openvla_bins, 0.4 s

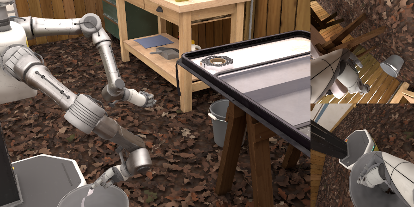R -248 333 1502, -82 55 -19, -16 11 98, 0, tips 17 40 136, 19 53 135, 7 49 68, -12 46 60. L -34 -31 1940, 49 -22 84, -79 -52 32, 39, tips 12 -13 134, 16 -89 136, 7 -47 80, -11 -44 71. Camera 1472, -5 -89 -46

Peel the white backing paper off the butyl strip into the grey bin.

127 130 129 127 128 129 1 128 128 128 128 128 128 128 128 128 128 128 128 128 128 128 128 128 128 96 128 128 128 128 128 128 128 128 128 128 128 128
